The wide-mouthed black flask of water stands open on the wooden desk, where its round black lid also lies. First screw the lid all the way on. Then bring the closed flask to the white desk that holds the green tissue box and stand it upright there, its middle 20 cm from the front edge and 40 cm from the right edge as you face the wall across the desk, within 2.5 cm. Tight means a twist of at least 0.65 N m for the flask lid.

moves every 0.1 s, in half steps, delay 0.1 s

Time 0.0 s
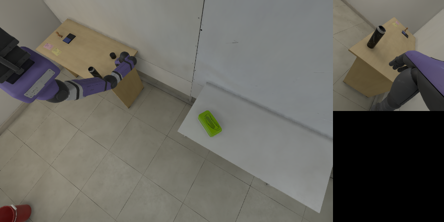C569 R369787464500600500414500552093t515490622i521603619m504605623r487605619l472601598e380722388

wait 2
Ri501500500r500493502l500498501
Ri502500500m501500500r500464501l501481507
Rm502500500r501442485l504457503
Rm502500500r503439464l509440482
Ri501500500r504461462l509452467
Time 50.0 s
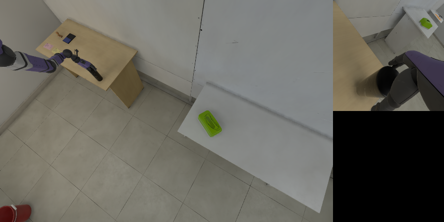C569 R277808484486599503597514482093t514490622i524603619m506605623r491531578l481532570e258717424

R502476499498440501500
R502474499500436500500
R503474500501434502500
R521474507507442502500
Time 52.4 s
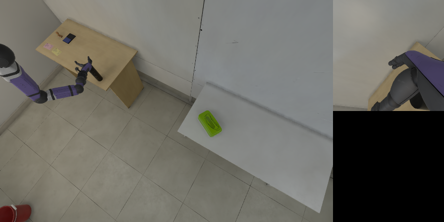C569 R287761472437494578573532561093t515490622i524603619m506605623r491531578l481532570e252726366

hold
hold
hold
hold
R500506500
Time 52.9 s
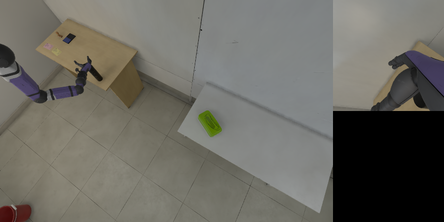C569 R287760472438490578572532561093t515490622i524603619m506605623r491531578l481532570e251726367

R500516500e500516500
R500526500e499530498
R500536500e499540498
R500544500e500542500
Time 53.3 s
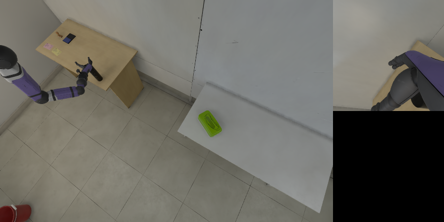C569 R287764472438490578572532561093t515490622i524603619m506605623r491531578l481532570e251729367

R500552500e504544502
R500550500e504544502
R500548500e503544500
R500544500e500544500
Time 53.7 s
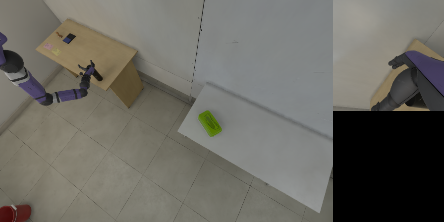C569 R287775472438490578572532562093t515490622i524603619m506605623r491531578l481532570e252738367

R500544500e500544500
R500544500e500544500
R500544500e500544500
R500540500e500542500
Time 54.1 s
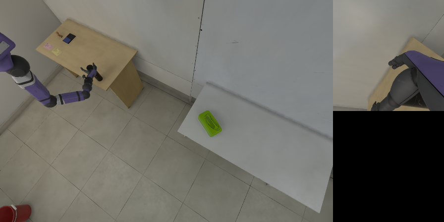C569 R287784472438490578572532562093t515490622i524603619m506605623r491531578l481532570e252747367

R500542500e500542500
R500540500e500542500
R500542500e500542500
R500542500e500542500
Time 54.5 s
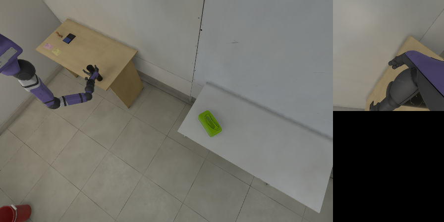C569 R287793472438490578572532562093t515490622i524603619m506605623r491531578l481532570e252756367

R500544500e500542500
R500540500e500542500
R500540500e500542500
R500540500e500542500
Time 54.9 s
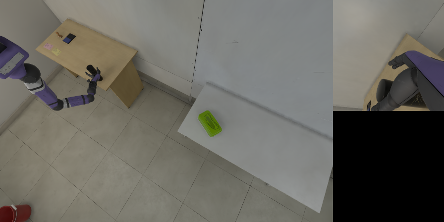C569 R287802472438490578572532562093t515490622i524603619m506605623r491531578l481532570e252765367

R500542500e500542500
R500542500e500542500
R500542500e500542500
R500534500e497542500
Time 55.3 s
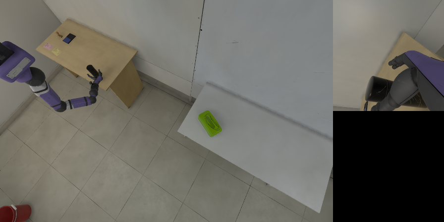C569 R287811472438490578572532562093t515490622i524603619m506605623r491531578l481532570e252774367

R500524500e495536497
R500516500e496522498
R500506500
hold
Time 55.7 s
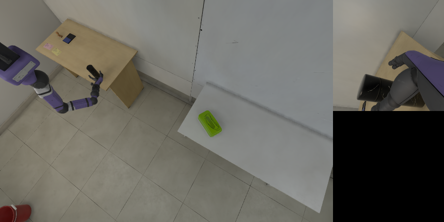C569 R287816472438490578572532561093t515490622i524603619m506605623r491531578l481532570e251782367

hold
hold
hold
R497502505t500502500m500499500
R491502512t501512502i500495502m500494501r500500498l501500499
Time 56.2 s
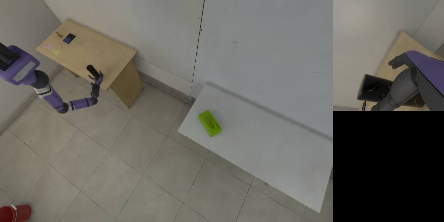C569 R287816472438490578572532561093t515490622i524603619m506605623r491531578l481532570e251781367

R483502521t500503500i500497501m500497500r500500499l501500500
R477504528t500510502i500495502m500495501r500500498l501500499
R472504535t501524500i499489502m500487500r501499496l501499497
R471504538t500501500i500498501m500499500r501500500l500500501
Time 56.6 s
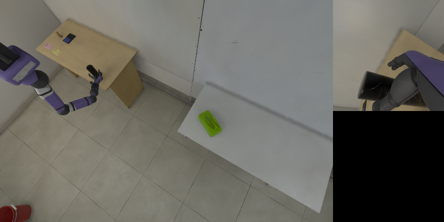C569 R283816477438490578572532562086t515499624i524599621m506600624r491531577l482532569e254781363

R473502534t500507500i500496501m500495500r500499498l501500499
R478502527t500483497i501507498m500507499r499501502l500501502
R485502520t500486497m500505499l500501502
R491502512t500484496
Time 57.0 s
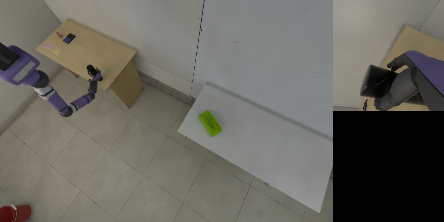C569 R278817483438490578572532562082t515500623i524597621m506597623r491531577l482532569e262782359

Rt500495499r500500501
Rt500501501
R498500501t500504501
hold
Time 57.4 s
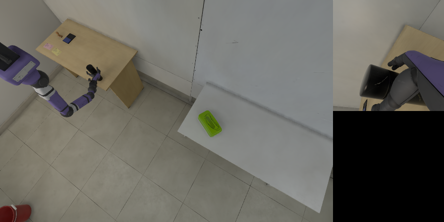C569 R278817484438490578572532561093t515492622i524600620m506601623r491532579l481533571e263782358

hold
Rr501499499
Rt500506500i500496501m500495500r500500499
hold
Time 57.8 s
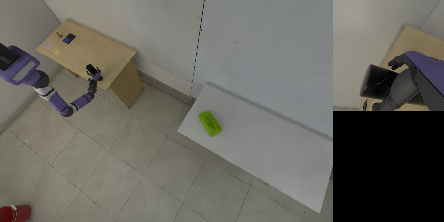C569 R277817484438490578572532561091t515494622i524600620m506601623r491531579l481533571e263782358

Rt500505500m500495500
Rt500505500m500495500
Rt500505500i500497501m500495500
Ri500489502m500495500
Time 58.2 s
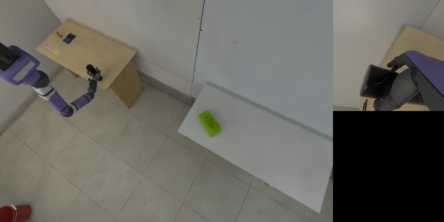C569 R277817484438490578572532561078t515502622i524596621m506594623r491532578l481533571e263782358

Rt500504500m500495500
Rt500499500i500496501m500495500
Ri500495500m500495500
Rm500495500
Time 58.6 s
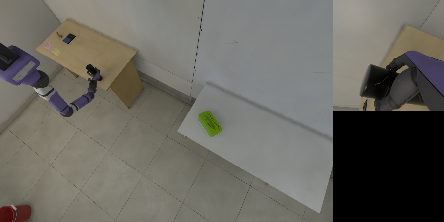C569 R277817484438490578572532561070t515502622i524587623m506588623r491532578l481533571e263782358

Ri500497500m499500500
Ri500497500m500501500
Ri500496500
hold
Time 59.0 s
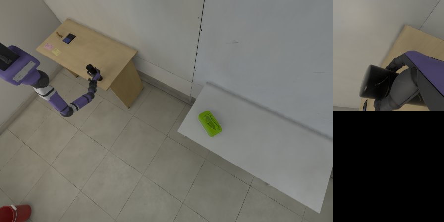C569 R277817484438490578572532561068t515502622i524582623m506588623r491532578l481533571e263782358

Ri500497500
Rt500506501i500499500m500497500l501500500
Rt501520500i499493500m500490499r500499496l501499497
Rt502534496i498485499m500483498l502499496
